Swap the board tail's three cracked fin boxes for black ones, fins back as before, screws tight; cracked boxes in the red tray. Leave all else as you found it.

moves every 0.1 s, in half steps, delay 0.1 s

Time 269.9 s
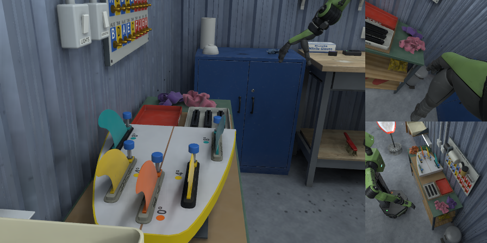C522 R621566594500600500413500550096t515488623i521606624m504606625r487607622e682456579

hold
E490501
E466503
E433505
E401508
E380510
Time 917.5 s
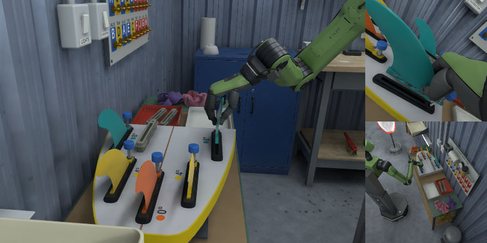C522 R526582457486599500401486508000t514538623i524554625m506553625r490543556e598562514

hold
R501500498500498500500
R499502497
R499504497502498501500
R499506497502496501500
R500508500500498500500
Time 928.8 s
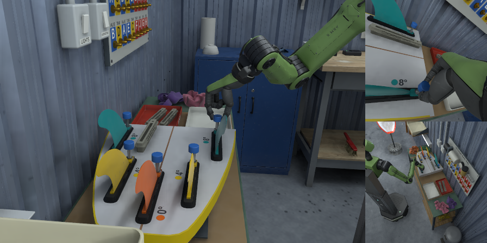C522 R528584470500600500418500558011t515528624i515564625m506544572r490540564e593560511

Rm500500497r500500497
Rm500500497r500500497
hold
Rm500500497r500501497
hold
Rm500500497r500501497
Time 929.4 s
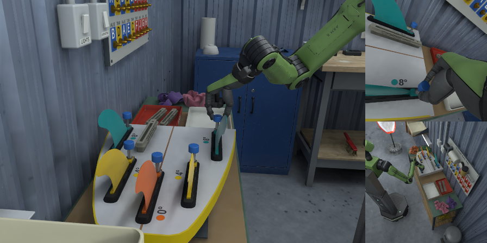C522 R528584470500600500418500558010t515528624i515564625m506544567r490541559e593560511

hold
Rm500500497r500501498
hold
hold
Rm500501499r500501500
hold
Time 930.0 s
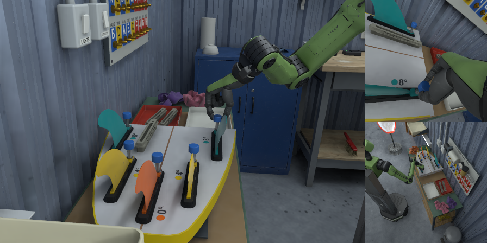C522 R528584470500600500418500558011t515528624i515564625m507545562r490543556e593560511

hold
Rt501505499i501495499m500499502r500499501
Rt500496500i500504500r500499502
Rt498495500i501505500m500499503r500499502
Rt493498500i507502500m500500503r500499502
Rt487502500i512498500r500500502
Rt486507500i514493500m500500502r500500502
Rt491508500i509492500
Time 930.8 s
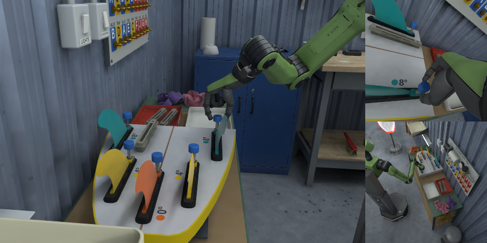C522 R528584470500600500418500558015t508525624i523567626m507544567r490542559e593560511

Rt499509500i501492499m500500501
Rt506510499i495490497m500500501r500500501
Rt509511499i493489497
Rt509506500i494491498m500500501
Rt509505500i495492498
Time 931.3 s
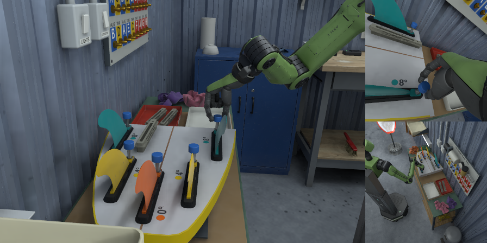C522 R528584470500600500418500558000t502536624i528558626m507543568r490542561e593560511

Rt510505499i495492497r500500501
Rt510506498i494492496
Rt511507498i493492496
Rt512508497i493491496m500500501
Rt511509497i494490497
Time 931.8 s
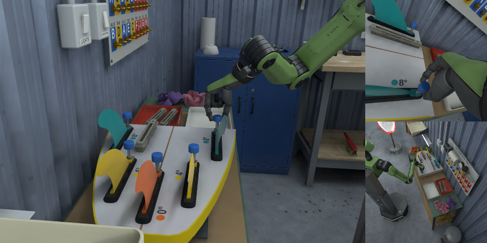C522 R528584470500600500418500558006t506531625i523562626m507543569r490542562e593560511

Rt511510497
hold
Rt503499500i498501500
Rt502496499i499504499
Rt501496499i499504499
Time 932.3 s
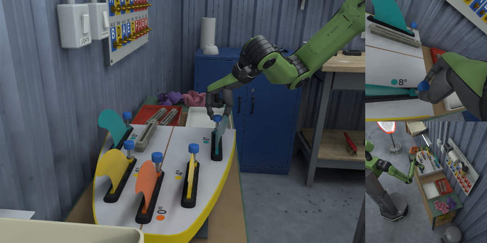C522 R528584470500600500418500558011t515528625i516564626m507543570r490542562e593560511

Rt496497500i503503500
Rt489501500i510499500
Rt484505500i514495500
Rt486508500i512493500
Rt494508500i505492500
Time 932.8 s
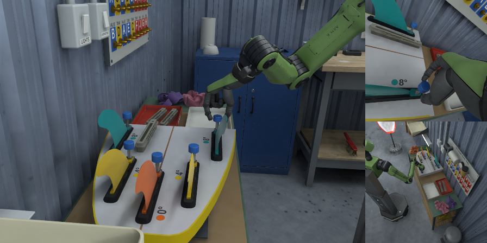C522 R528584470500600500418500558014t505526624i525566625m507544570r490542562e593560511

Rt504510499i498490498
Rt509512499i494488497
Rt510507500
Ri494492498
Rt509505499i494492497
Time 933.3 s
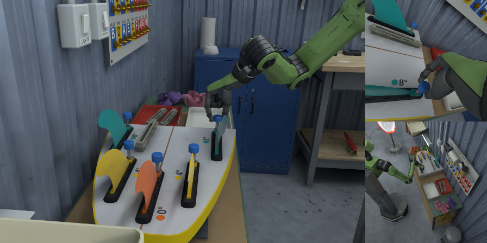C522 R528584470500600500418500558001t502535624i529558626m507544570r490542562e593560511

Rt510506498i494492496
Rt511506498i494492496
Rt511507497i493492496
Rt511509497i493491496
Rt511510497i495490497
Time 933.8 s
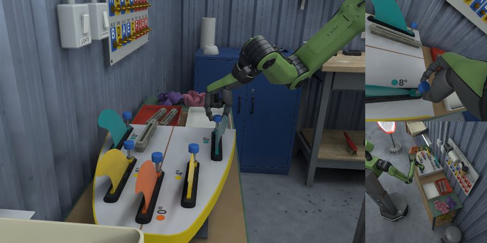C522 R528584470500600500418500558008t508530624i522562626m507543570r490542562e593560511

Ri497489497
Rt505500500i498500500
Rt503497500i499503500
Rt502495500i500504500
Rt498497500i501503500
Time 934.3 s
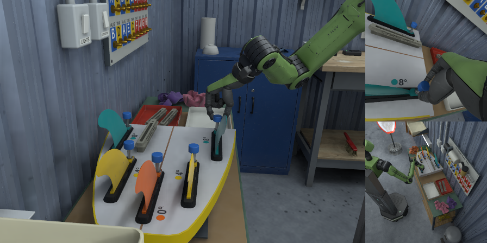C522 R528584470500600500418500558013t516527625i515565626m507544570r490542562e593560511

Rt491499500i507501500
Rt485504500i513497500
Rt485507500i514493500
Rt491508499i508492499
Rt500510499i500491498
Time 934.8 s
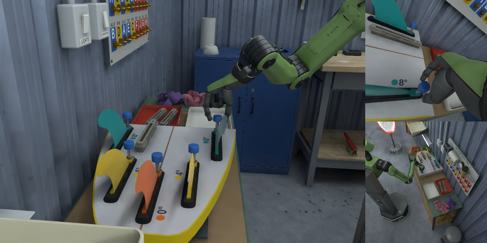C522 R528584470500600500418500558012t502527625i528565626m507544570r490542562e593560511

Rt507511499i495489498
Rt509511499i494489497
Rt509506500i495492498
Rt510505499i495492497
Rt510505499i494493497
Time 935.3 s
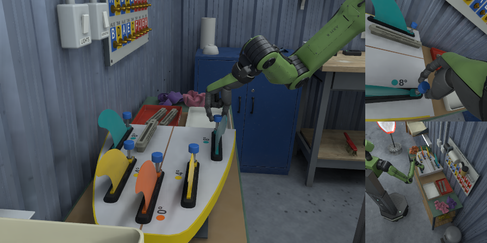C522 R528584470500600500418500558000t502536624i529558626m507544570r490542562e593560511

Rt511505498i493492496
Rt511507498i493492496
Rt512508497i494491496
Rt511510497i494490497
Rt510511497
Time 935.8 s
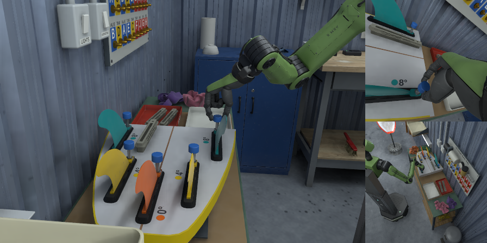C522 R528584470500600500418500558008t509530624i521563626m507544570r490542562e593560511

hold
Rt503498500i499501500
Rt502495500i499504500
Rt500496500
Rt495498500i505502500
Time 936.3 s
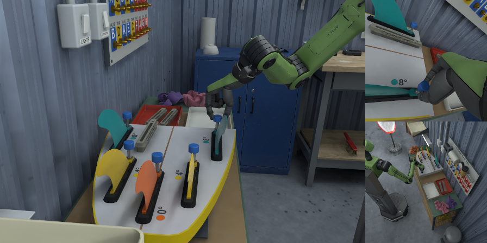C522 R528584470500600500418500558013t516526625i515566626m507544570r490542562e593560511

Rt488502500i512499500
Rt485506500i515495500
Rt488508499i511492499
Rt496509499i503492499
Rt504510499i496490498
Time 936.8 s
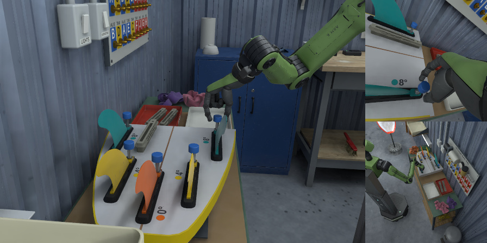C522 R528584470500600500418500558009t500529625i531563626m507544570r490542562e593560511

Rt508511499i493489497
Rt509506500i494491498
Rt509505500i495492498
Rt510505499i495492497
Rt510506498i494492496
